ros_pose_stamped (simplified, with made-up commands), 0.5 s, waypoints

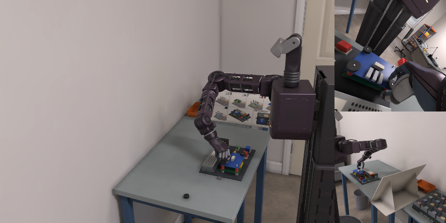R 332 2 64, -1 0 -100, -86 51 0, 18, tips 14 20 105, 13 63 105, 6 37 62, -8 34 55, -18 33 50. Base. Camera 288 1503 992, 17 -90 -41, -98 -17 -5
pose: {position: {x: 0.3323, y: 0.0020, z: 0.0638}, orientation: {x: 0.496, y: -0.868, z: 0.000, w: 0.003}}
gripper: {position: 0.0178}
thumb: {thumb_x: 0.0136, thumb_y: 0.0196, thumb_z: 0.1045}
index: {index_x: 0.0134, index_y: 0.0634, index_z: 0.1054}
middle: {middle_x: 0.0056, middle_y: 0.0365, middle_z: 0.0622}
ring: {ring_x: -0.0080, ring_y: 0.0335, ring_z: 0.0550}
little: {little_x: -0.0178, little_y: 0.0328, little_z: 0.0497}
base: {forward: 0.0000, left: 0.0000, turn_left: 0.000}

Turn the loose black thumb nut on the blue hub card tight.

pose: {position: {x: 0.3372, y: 0.0315, z: 0.0637}, orientation: {x: 0.494, y: -0.869, z: 0.000, w: 0.000}}
gripper: {position: 0.0153}
thumb: {thumb_x: 0.0130, thumb_y: 0.0188, thumb_z: 0.1045}
index: {index_x: 0.0123, index_y: 0.0559, index_z: 0.1048}
middle: {middle_x: 0.0055, middle_y: 0.0366, middle_z: 0.0615}
ring: {ring_x: -0.0081, ring_y: 0.0335, ring_z: 0.0550}
little: {little_x: -0.0174, little_y: 0.0328, little_z: 0.0490}
base: {forward: 0.0000, left: -0.0001, turn_left: 0.000}
